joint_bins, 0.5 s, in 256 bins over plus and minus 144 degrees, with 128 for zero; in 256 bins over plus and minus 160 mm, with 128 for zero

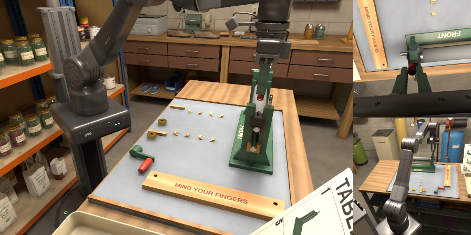R joints -22 56 26 0 98 -9, 727 197 252, 0 -1 -100, -51 86 -1, 16. Torso joints 470. Base. Camera 1025 -314 468, -68 56 -47, 64 77 -1

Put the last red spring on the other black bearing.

128 129 128 128 128 128 32 128 128 128 128
